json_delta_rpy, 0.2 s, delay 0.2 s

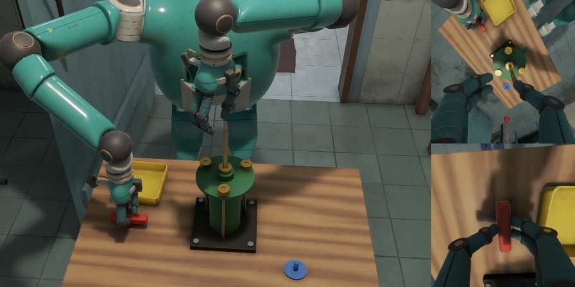R 494 -227 34, 0 0 -100, -99 10 0, 15, tips 0 -15 143, 12 18 146, -12 18 146. L 518 -9 361, -1 0 -100, -71 70 0, 34, tips 0 26 145, 12 -25 147, -12 -25 147. Base. Camera 1347 -26 1049, -74 1 -67, 3 100 -1

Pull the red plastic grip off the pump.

{"right": {"grip": 0.00}, "left": {"position": {"x": 0.0, "y": 0.1, "z": -20.3}, "grip": 0.28}}
